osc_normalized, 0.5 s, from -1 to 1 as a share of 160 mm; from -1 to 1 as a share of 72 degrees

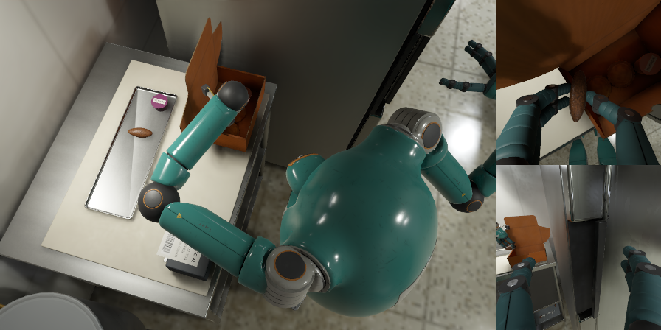R 7 -502 288, 100 0 -7, 0 -100 0, 126, tips 0 -75 146, 12 74 147, -12 74 147. L 458 -8 140, 33 0 -94, -21 -98 -7, 20, tips 0 18 145, 12 -18 146, -12 -19 146. Base. Camera 28 383 1186, 24 -31 -92, -78 -63 1

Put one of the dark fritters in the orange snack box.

[0.000, 0.000, 0.000, 0.000, 0.000, 0.000, -1.00, 0.000, 0.000, 0.000, 0.000, 0.000, 0.000, 0.000, 0.000, 0.000, 0.171, -0.299, -0.003, 0.068, 0.000, 0.002, 0.93, 0.000, 0.004, 0.004, 0.000, 0.002, -0.002, 0.000, 0.002, -0.001, 0.000, 0.000, 0.000]
